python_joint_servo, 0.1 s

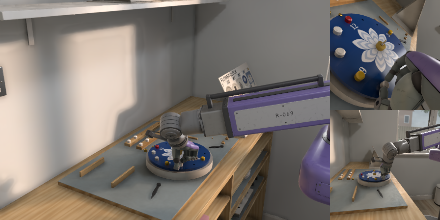R joints -20 75 47 -35 -87 112, 551 69 55, 0 0 -100, 8 -100 0, 0, tips 18 34 104, 18 62 105, 7 35 81, -8 30 75, -17 31 66. Torso joints 692. Base. Camera 25 978 650, 52 -79 -34, -83 -55 1
arm.servo_j([-0.356, 1.309, 0.047, -0.618, -1.523, 1.948])
arm.gripper.move(0.000)
arm.move_thumb(0.018, 0.034, 0.104)
arm.move_index(0.018, 0.062, 0.105)
arm.move_middle(0.007, 0.035, 0.081)
arm.move_ring(-0.008, 0.030, 0.075)
arm.move_little(-0.017, 0.031, 0.066)
torso.move(0.692)
base.move(0.000, 0.000, 0.000)

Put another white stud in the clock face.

arm.servo_j([-0.355, 1.319, 0.045, -0.617, -1.530, 1.942])
arm.gripper.move(0.002)
arm.move_thumb(0.018, 0.032, 0.104)
arm.move_index(0.018, 0.064, 0.105)
arm.move_middle(0.007, 0.035, 0.082)
arm.move_ring(-0.008, 0.030, 0.074)
